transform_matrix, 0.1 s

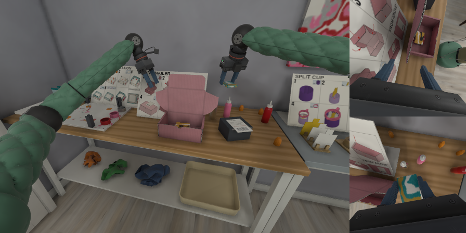R 928 -54 255, 30 13 -95, 41 -91 1, 50. L 869 319 236, 0 -42 -91, -100 0 0, 69. Base. Camera 153 24 448, 85 21 -47, 24 -97 0
right matrix: 0.862 0.409 0.301 0.928 0.389 -0.913 0.127 -0.054 0.327 0.008 -0.945 0.255; gripper: 0.050
left matrix: -0.005 -1.000 0.000 0.869 -0.906 0.004 -0.423 0.319 0.423 -0.002 -0.906 0.236; gripper: 0.069
base: 0.000 0.000 0.000

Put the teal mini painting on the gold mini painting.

right matrix: 0.894 0.331 0.302 0.868 0.316 -0.944 0.099 -0.035 0.318 0.007 -0.948 0.253; gripper: 0.040
